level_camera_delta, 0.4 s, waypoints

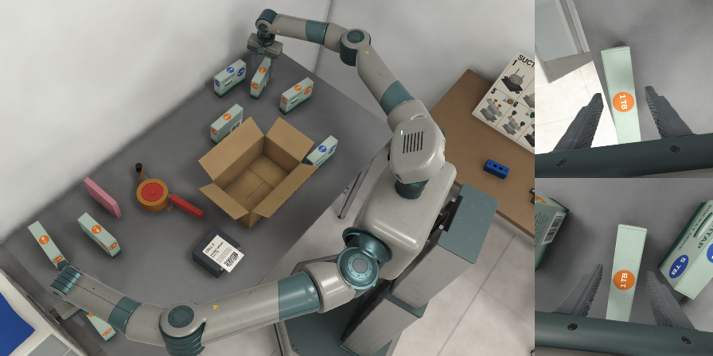R 104 1479 1389, 0 100 0, -93 0 37, 66. L -393 1479 397, 0 100 0, 73 0 68, 66. Base. Camera 1574, 7 86 51, 100 -8 0

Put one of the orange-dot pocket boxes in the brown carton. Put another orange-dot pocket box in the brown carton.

R500500500500500500460 L500501500501500500460 B500500500
